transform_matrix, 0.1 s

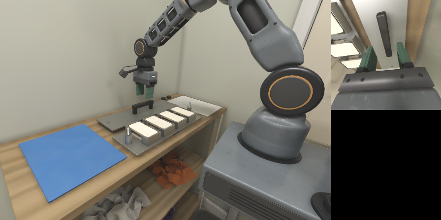R 543 -21 960, 0 0 -100, 99 -11 0, 48. Base. Camera 110 482 1164, 49 -78 -38, -83 -56 7
matrix: 0.106 0.994 0.003 0.543 0.994 -0.106 0.002 -0.021 0.002 0.003 -1.000 0.960; gripper: 0.048
base: 0.000 0.000 0.000

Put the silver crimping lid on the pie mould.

matrix: 0.106 0.994 0.005 0.543 0.994 -0.106 0.003 -0.021 0.003 0.004 -1.000 0.960
